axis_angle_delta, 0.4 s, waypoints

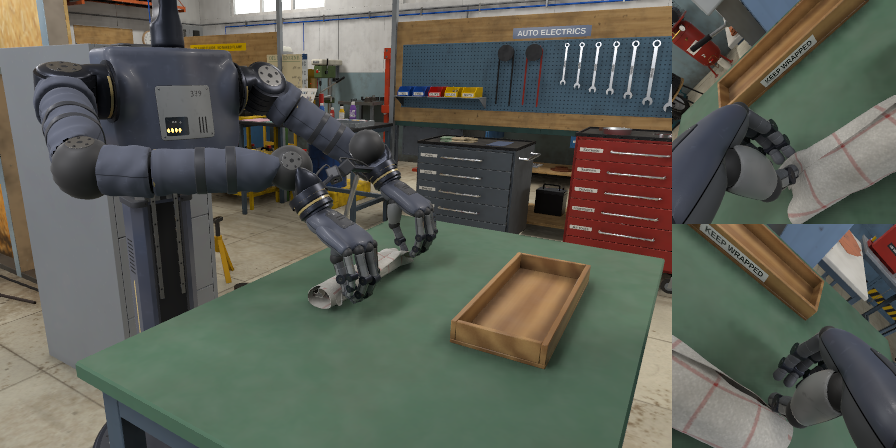R 646 35 893, 5 2 -100, 95 31 5, 14, tips 15 33 124, 21 61 125, 4 62 125, -13 62 122, -27 63 110. L 569 245 895, 5 1 -100, -97 -23 -5, 7, tips 15 -37 123, 21 -59 125, 4 -60 125, -12 -59 121, -28 -61 109. Base. Camera 1229 -480 1227, -74 61 -28, 63 77 0

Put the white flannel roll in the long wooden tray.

right position: 1.3 0.5 -0.1; rotation: 0.61 -0.75 -0.26 0.1; gripper: 2.6; thumb: 0.0 -0.8 0.0; index: 0.0 0.7 0.0; middle: 0.0 0.6 0.0; ring: 0.0 0.7 0.0; little: 0.0 0.9 0.0
left position: 1.3 0.4 -0.3; gripper: 2.7; thumb: -0.1 1.2 0.1; index: 0.0 -1.0 0.1; middle: 0.0 -0.8 0.1; ring: 0.0 -1.0 0.0; little: 0.0 -1.0 0.0
base: 0.0 0.0 0.0
